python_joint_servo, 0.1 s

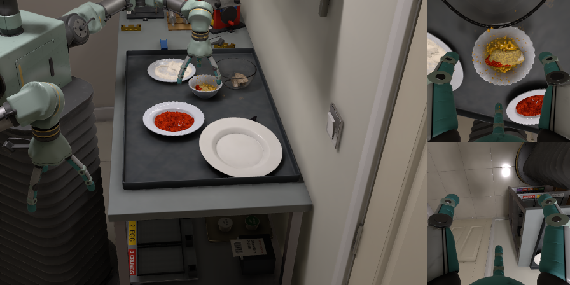R joints 108 60 -87 112 -122 131 97, 419 -317 230, 0 0 -100, 0 100 0, 142, tips 0 -82 147, 71 41 147, -71 41 147. L joints 25 93 -28 104 -121 105 -22, 341 549 90, 0 0 -100, 100 -2 0, 142, tips 0 82 146, 71 -41 146, -71 -41 147. Torso joints 381. Base. Camera 1189 -1068 1108, -35 73 -59, 89 45 3
right.servo_j([1.890, 1.052, -1.511, 1.963, -2.124, 2.289, 1.688])
right.gripper.move(0.142)
right.move_thumb(0.000, -0.082, 0.147)
right.move_index(0.071, 0.041, 0.147)
right.move_middle(-0.071, 0.041, 0.147)
left.servo_j([0.441, 1.625, -0.484, 1.822, -2.111, 1.837, -0.376])
left.gripper.move(0.142)
left.move_thumb(0.000, 0.082, 0.146)
left.move_index(0.071, -0.041, 0.146)
left.move_middle(-0.071, -0.041, 0.147)
torso.move(0.381)
base.move(0.000, 0.000, 0.000)

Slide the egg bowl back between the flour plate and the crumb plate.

left.servo_j([0.463, 1.548, -0.433, 1.758, -2.230, 1.958, -0.389])
left.move_thumb(0.000, 0.083, 0.147)
left.move_index(0.071, -0.041, 0.147)
